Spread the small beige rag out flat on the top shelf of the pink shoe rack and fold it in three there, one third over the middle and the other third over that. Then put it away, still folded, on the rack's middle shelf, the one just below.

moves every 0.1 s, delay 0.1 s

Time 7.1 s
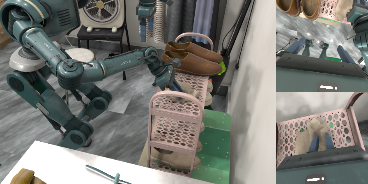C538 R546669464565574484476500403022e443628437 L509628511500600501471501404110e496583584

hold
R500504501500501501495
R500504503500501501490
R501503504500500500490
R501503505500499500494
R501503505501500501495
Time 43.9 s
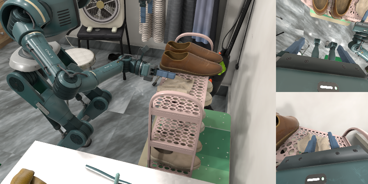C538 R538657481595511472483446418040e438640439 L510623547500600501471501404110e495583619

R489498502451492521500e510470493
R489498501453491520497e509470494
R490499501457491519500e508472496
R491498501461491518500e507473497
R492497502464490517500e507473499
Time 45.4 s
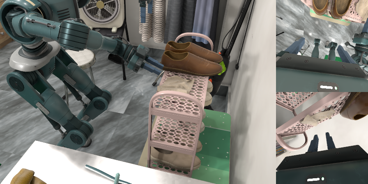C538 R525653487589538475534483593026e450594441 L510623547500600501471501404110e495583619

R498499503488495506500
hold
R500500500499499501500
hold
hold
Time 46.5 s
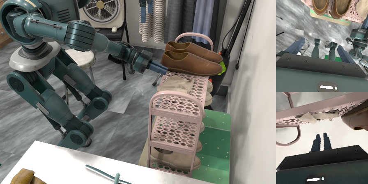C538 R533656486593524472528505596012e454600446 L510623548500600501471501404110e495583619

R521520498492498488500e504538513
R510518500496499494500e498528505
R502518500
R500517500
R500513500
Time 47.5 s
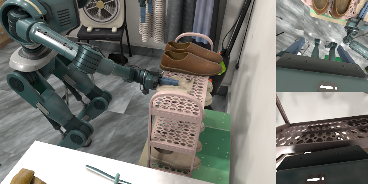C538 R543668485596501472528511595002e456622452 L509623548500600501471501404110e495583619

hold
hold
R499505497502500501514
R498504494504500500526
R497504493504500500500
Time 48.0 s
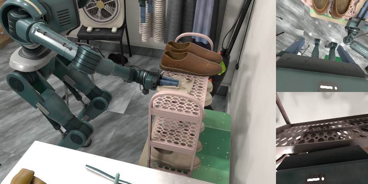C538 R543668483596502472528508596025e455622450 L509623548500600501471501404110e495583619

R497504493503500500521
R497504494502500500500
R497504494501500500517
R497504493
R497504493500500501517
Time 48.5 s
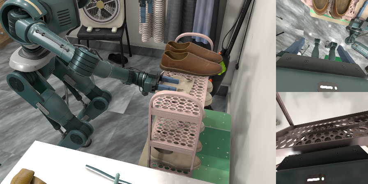C538 R542668480596501472528503596058e453622448 L510623548500600501471501404110e495583619

R497504492500500501500
R497504493500500501517
R497504492500500501500
R497504493500499501516
R497503492
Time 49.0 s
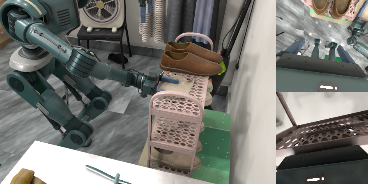C538 R541669476596502472528501596088e452622445 L510623548500600501471501404110e495583619

R497503493499500501516
R497503493
R498503493
hold
R499501497
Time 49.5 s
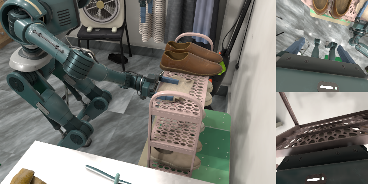C538 R540669473596502472528501596109e450621442 L510623548500600501471501404110e495583619

R499489499e500487496
R499475499500500501494
R496470502501500503500
R490476505502501506479
R482481509503501510500
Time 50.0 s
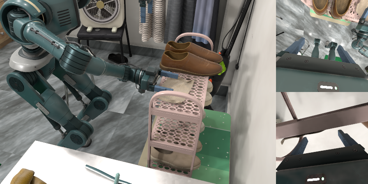C538 R538659473596506472528501596098e449615439 L510623547500600501471501404110e495583619

R474484513505501514474
R468488516506500517500e492475490
R467492517506500518482e493476493 Le500499500
R474496514505500515500
R483499509504500510500
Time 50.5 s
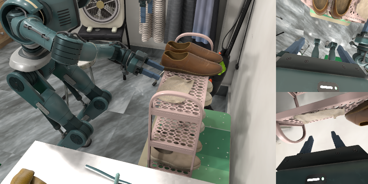C538 R523652481590534474528500596060e444603434 L510623547500600501471501404110e495583619

R491501504502500505500
hold
hold
hold
hold
R510504497500503500507
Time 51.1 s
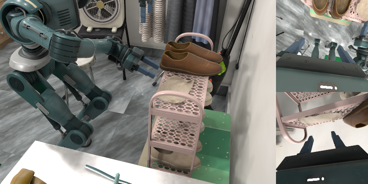C538 R520652483588540475528500596060e443600433 L510623547500600501471501404110e495583619

R521509494500505499521
R534515492499507498500
R540519490499509498516
R535520492499508498500
R524519494499506499500
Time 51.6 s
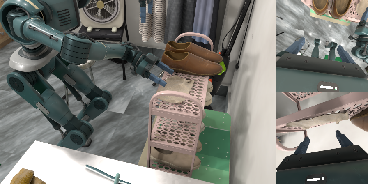C538 R535659479585538464539500592088e450606440 L510623547500600501471501404110e495583619

R512518497e509510513
R504517499
R500515500
R499514500
R498509501500498499500
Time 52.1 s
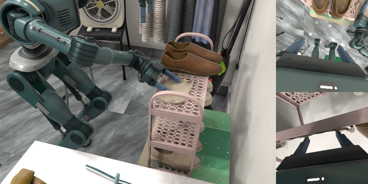C538 R540669478584538461543500590088e454612446 L510623547500600501471501404110e495583619

R497504500500495500504
R494504500500491501500
R493504500500489502503
R493504499500491502500
R494504499500493501500
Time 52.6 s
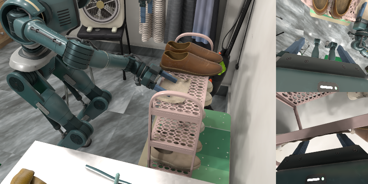C538 R538669478589536471531499595093e451612442 L510623548500600501471501404110e495583619

hold
R498503500
R499494500
R499484499500500502497
R500479499
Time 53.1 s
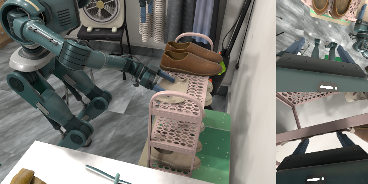C538 R537667478590537476527500596092e449610439 L510623547500600501471501404110e495583619

R499481501500500500495
R497484504
R495485506500500501487e500488500 Le500500500
R492486509e500488500
R489487512500500501476e502491503
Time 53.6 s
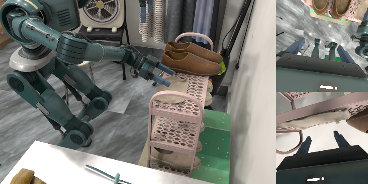C538 R535658479589538475527500596072e448604437 L510623547500600501471501404110e495583619

R486489515500501501500
R484491517500501501470
R484493518501501501500
R485495517501501501481
R488497513
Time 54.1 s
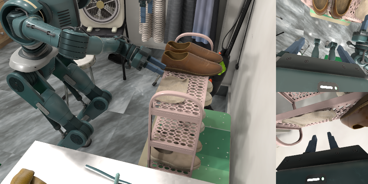C538 R527653488588540475528499596032e449601439 L510623547500600501471501404110e495583619

R492499509500500501500
R496500504
hold
hold
hold
R511504501498500494500
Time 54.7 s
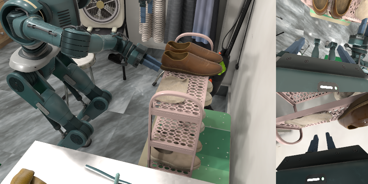C538 R524652491588541475528500596026e450600440 L510623547500600501471501404110e495583619

R524509502496500488497
R537516504495500482500
R545520505494500477500
R538521505494499480500e516532532
R525520504495499486500
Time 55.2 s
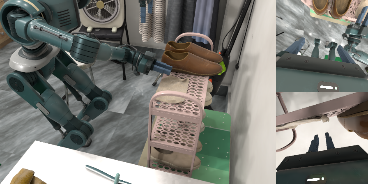C538 R538658492595516472529499596023e457612450 L510623547500600501471501404110e495583619

R512517503
R504517501
R500514500
R499512500
R500508500500500499497
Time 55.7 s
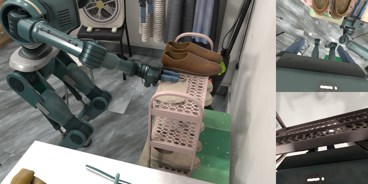C538 R545668493596503472528500596023e459621458 L510623547500600501471501404110e495583619

R500503500500500499509
hold
hold
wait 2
R499503499500500501497
R499503498500500501490
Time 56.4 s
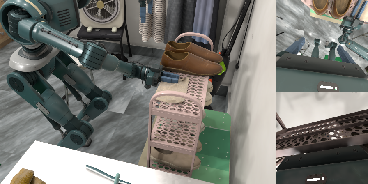C538 R545669493596502472528500596022e459623459 L510623548500600501471501404110e495583619

R499503496500500501490
R498503495501500501494
R498503494501500501494
R498503495
hold
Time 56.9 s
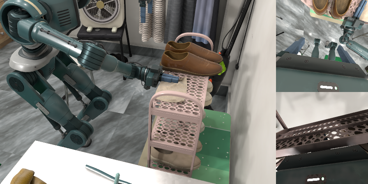C538 R545669492596502472528499596003e459622457 L510623548500600501471501404110e495583619

hold
hold
R499497496511500497500
R498491494523501493500
R497486491531501490500e490502483
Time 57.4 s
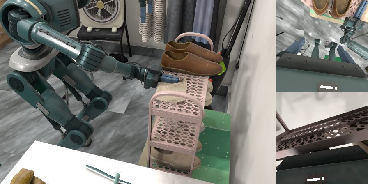C538 R544668490596503472528488595003e458622455 L510623547500600501471501404110e495583619

R496486489536501489500e487502480
R496489485540501488500e483508478
R495491482543502487500e481512479
R494493481544502486500e480512480
R494494482543501486500
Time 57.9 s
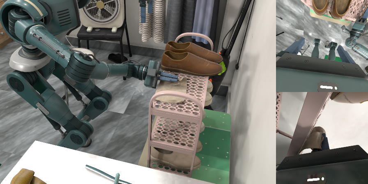C538 R542662483596503472520423561003e450626445 L510623547500600501471501404110e495583619

R495498484544501486500
R496502486545502486500
R497506489545502486500e483519494
R497508491541501487500e486516496
R498510495e493510499
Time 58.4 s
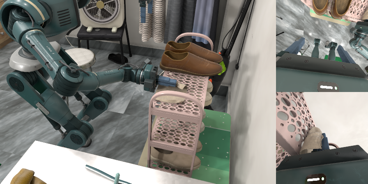C538 R540662475596503472498401483003e439635438 L510623547500600501471501404110e495583619

R499512498500500500500
R500511501486500504500
R500509501481499506500
R500505501487499504500
R501502500495500502500
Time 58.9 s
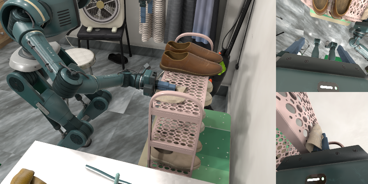C538 R539667474596502472500400491003e439637438 L510623547500600501471501404110e495583619

hold
R500502500
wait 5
R500501500501500500512
R500498500
R499497500500500501522
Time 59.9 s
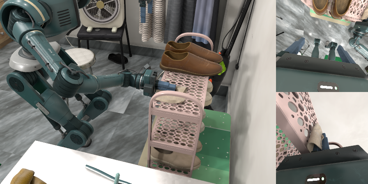C538 R540666474596502472500400493011e439637438 L509623548500600501471501404110e495583619

R500497500
R499497500500500501516
R500497500496500502500
R500499501488499505500e505491500
R501498503475499508500
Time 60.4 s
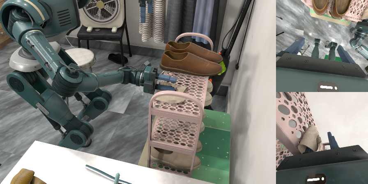C538 R540663474596503472502400498038e440634437 L510623548500600501471501404110e495583619

R501496504463499511500
R501497504458499513500e514481504
R501499504457499513500e514480505
R501502503459499513500e513483507
R501504502460499513500
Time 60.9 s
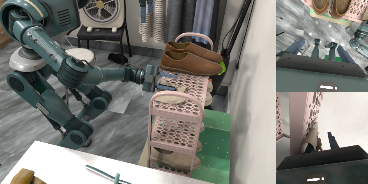C538 R540662476596502472519420557038e445626439 L510623548500600501471501404110e495583619

R501505501462499512500
R500507500465499511500e510487507
R500508498469499510500e509489507
R500509498472499509503
R500510498477499507500e503500504
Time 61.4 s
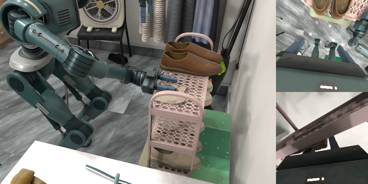C538 R540665476596503472528479594038e451620443 L510623548500600501471501404110e495583619

R500509499482499505508e499506501
R499506498491500503500e497505498
R498503496498500501509
R498503495501500500500
R498503496
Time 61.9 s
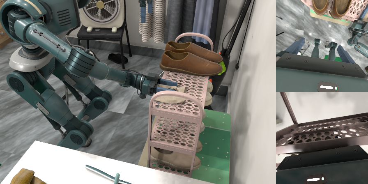C538 R540668475596502472528507596058e451621444 L510623548500600501471501404110e495583619

hold
R499503498501500501500
hold
hold
R499494499
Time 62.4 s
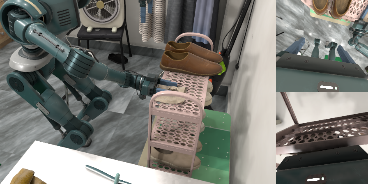C538 R540668474596502472528506596059e450621443 L510623548500600501471501404110e495583619

R499485499
R499477500
R496475502501500502500
R486477504504501508500
R475480507507501513500e488473483
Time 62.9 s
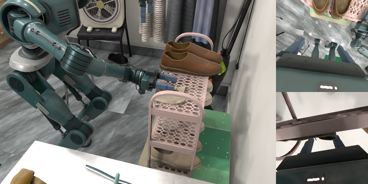C538 R539660474596504472528506596058e449615439 L510623547500600501471501404110e495583619

R465485509509501517500e486471483
R461489511509501520500
R467494509507501517500
R478498506505500511500
R490500502503500505500
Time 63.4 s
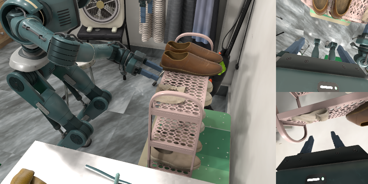C538 R520652479589537474528501596058e441601431 L510623548500600501471501404110e495583619

hold
R500500500
hold
hold
R508502500498500497491
R518505500495499492468
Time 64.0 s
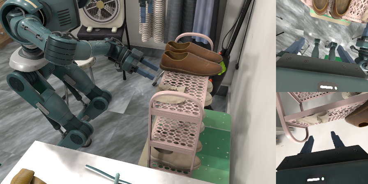C538 R519652479588539475528500596058e441601430 L510623547500600501471501404110e495583619

R529508500492498487500
R535511499490498484461
R534513500490497484500
R529513501491497485476e515520519
R521514500494497489500
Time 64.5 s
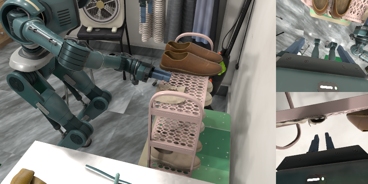C538 R535658479596512474525508596017e448610438 L510623547500600501471501404110e495583619

R513515500496498493500
R506516500
R502516500
R500516500
R499516500
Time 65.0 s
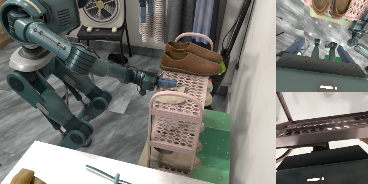C538 R541666479597502475524511596004e452618444 L510623547500600501471501404110e495583619

R500510500
R500504500500500500500
hold
hold
R499505497503500500514
R498505493505500500527
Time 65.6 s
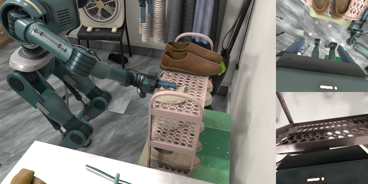C538 R541668479597501475524510596004e452621445 L509623548500600501471501404110e495583619

R497505492505500500500
R497505493503500500525
R498505494502499501500
R497505494501499501520
R497505493501500501500
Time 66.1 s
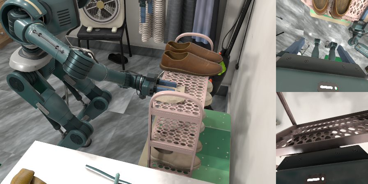C538 R540668475597501476524503597043e450621442 L509623548500600501471501404110e495583619

R497505493501500501518
R497505492
R497505494
R498504496
R499502497
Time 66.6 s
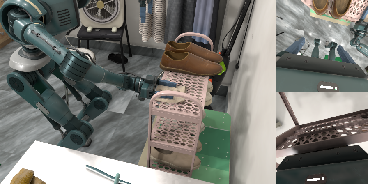C538 R539669472597501476524501597070e448621440 L510623548500600501471501404110e495583619

R499490498e494498493
R498476499499500502497
R491469503501501506500
R481472508504502511500
R468478512506503518500
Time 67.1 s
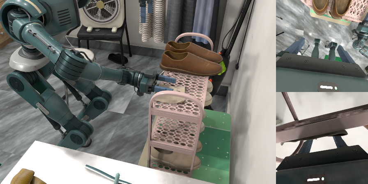C538 R537661472597506475525501597067e444617435 L510623547500600501471501404110e495583619

R460483515507503522500e489467486
R464489515506501520500
R475495510504501514500
R488499504502501507500
hold
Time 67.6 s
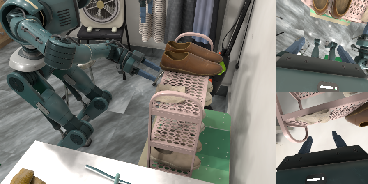C538 R520653478589538475527500596067e440603430 L510623548500600501471501404110e495583619

R500500500
R500500500
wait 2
R502501499509504497496
R505502497518508493489
R509503495530512488500
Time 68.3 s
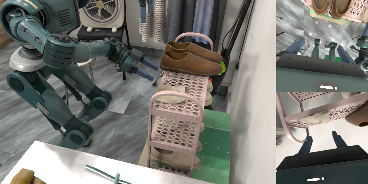C538 R519652479588540475530495595064e439604429 L510623548500600501471501404110e495583619

R511503494540516484494
R512504494545517483500
R512504494546516483494e489528498
R512503496544515483500e490525499
R511502497543514484495e491525501
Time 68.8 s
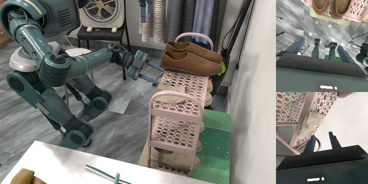C538 R526654475592533478540422548044e433621427 L510623547500600501471501404110e495583619

R510501497541513485500e492524502
R509501496539512485496e492525504
R509501496539512485500e491524504
R508502494540511484496e490524505
R508503491541510483500e488525505
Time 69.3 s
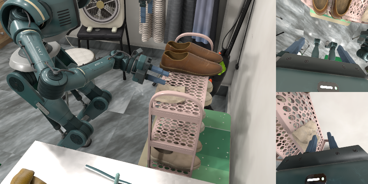C538 R530655473594525479521405478035e429632428 L510623547500600501471501404110e495583619

R507504489541509483497e486526506
R506505487541508483500e485524506
R505505486540507483497e485523507
R504507485537506484500e485522507
R503508485533504485500e485520508
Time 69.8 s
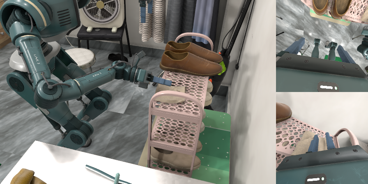C538 R534657466597512478486453413025e420647432 L510623547500600501471501404110e495583619

R502509486529503487500e486518508
R501509488524502489497e489515508
R501510492517501492500
R500511495510500495500
R500512498505500498500
